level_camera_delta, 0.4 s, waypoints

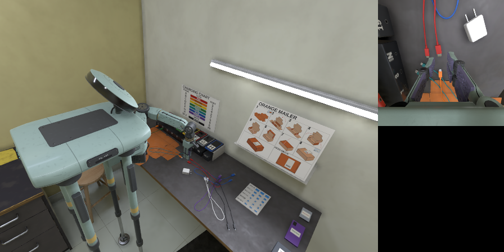R 66 974 1095, 0 100 -1, -67 0 -74, 28. Base. Camera 1808, 4 55 84, 100 -8 0

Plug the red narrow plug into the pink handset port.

R499500506501491500500 B500500500
